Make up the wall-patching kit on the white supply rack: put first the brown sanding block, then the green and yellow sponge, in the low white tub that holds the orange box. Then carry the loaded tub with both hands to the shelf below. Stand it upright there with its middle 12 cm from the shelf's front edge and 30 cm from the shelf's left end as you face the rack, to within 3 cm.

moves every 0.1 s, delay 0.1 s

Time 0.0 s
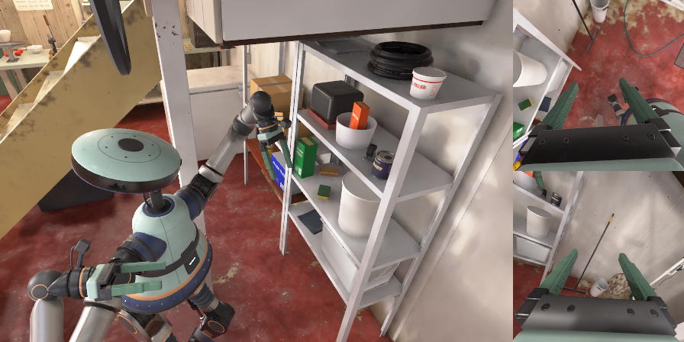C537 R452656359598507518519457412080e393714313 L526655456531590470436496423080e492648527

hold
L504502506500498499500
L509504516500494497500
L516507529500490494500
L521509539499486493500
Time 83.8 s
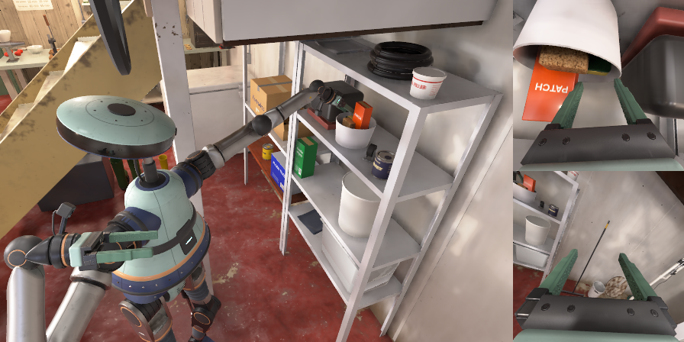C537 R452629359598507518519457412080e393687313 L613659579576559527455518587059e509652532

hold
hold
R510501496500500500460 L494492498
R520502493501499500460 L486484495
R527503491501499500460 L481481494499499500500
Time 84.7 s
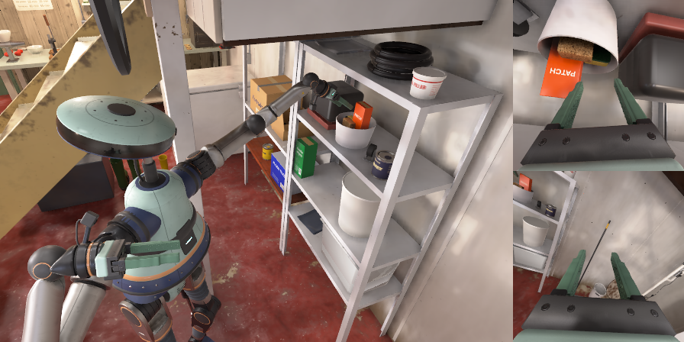C537 R465631356598507520522459411049e395690313 L605650576576559528453520586059e502656542

R546517511503497500500 L480502488489489494500
R547519513503497500500 L480503488488488493500
R547519512503497500500e521499498 L481503487487488493500
R547517512504496500500 L481503488487488493500
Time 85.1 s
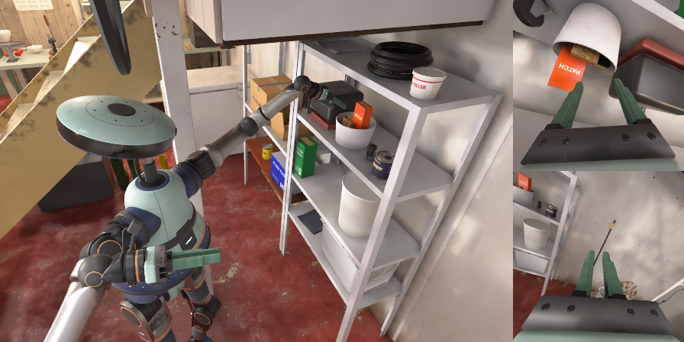C537 R487638360596508526527463411015e396688313 L595649570577556532442539572059e494663549

R547517512503496500500 L481503488487488493500
R547519514503496500500 L481503488487488493500
R547520516503497501500 L481503489487487493500
R544520518503497501500 L483503491485486492500
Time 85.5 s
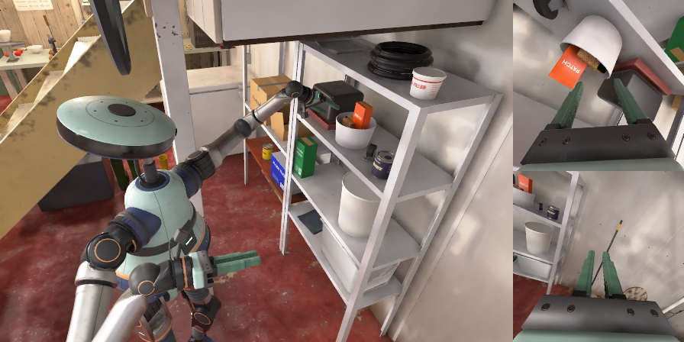C537 R508646365594507532533468411015e413694314 L586650565576554536436557551059e489667554

R541521522503496501500 L486503493483485491500
R537523527504496500500 L489502496481484490500
R534524531504496500500 L492501498480483489500
R530525536503496501500 L496501501478481488500
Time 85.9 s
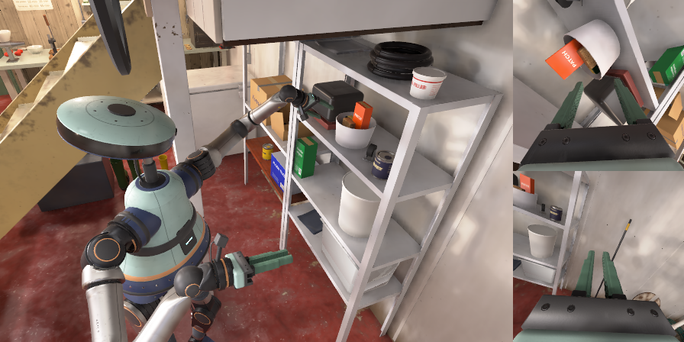C537 R526655374592506538538473411015e429701321 L579651562575553540437575520059e485669555

R525525538503496501500 L499501504477481487500
R521526539503497500500 L500500505477481487500
R520526540503496500500 L500500505477480487500
R521526540504496501500 L501500505477480487500
